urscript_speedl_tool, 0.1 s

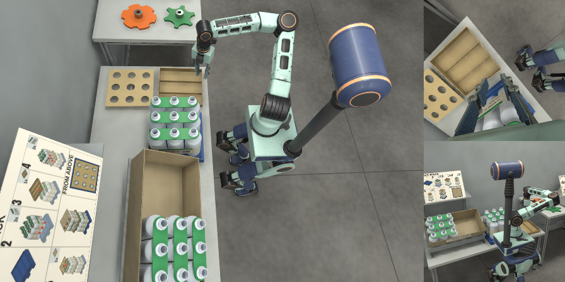R 41 1072 870, 2 100 0, 93 -1 -37, 35. Base. Camera 1941, 8 91 41, 100 -9 0

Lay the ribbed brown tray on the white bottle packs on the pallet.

speedl(in_tool([0.155, -0.024, 0.188, 0.07, -0.03, -0.69]), a=5)
rq_move(191)
set_base([0.000, 0.000, 0.00])
